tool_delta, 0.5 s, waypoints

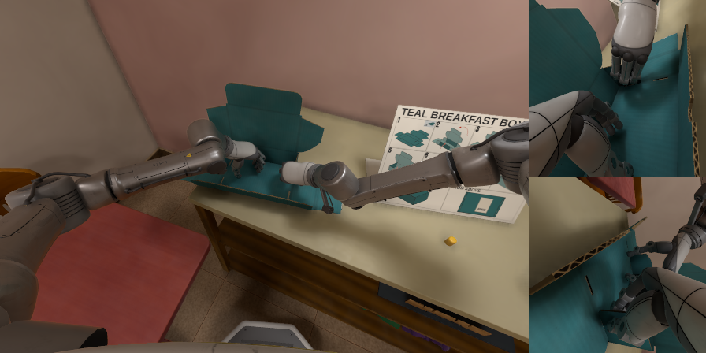R 96 632 499, 12 73 67, -98 0 18, 0, tips 17 43 134, 26 56 135, 6 56 133, -11 54 131. L -55 633 512, -1 100 6, -88 2 -47, 52, tips 13 -17 135, 25 -85 135, 7 -85 135, -11 -85 131. Base. Head 4 52. Camera 662, 0 79 61, 100 0 0

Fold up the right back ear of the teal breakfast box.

R512498513500502500501t505539478i493477488m499492496r500494498 L488552409509496476496t500498499i500504500m500503500r500502500 B500500500
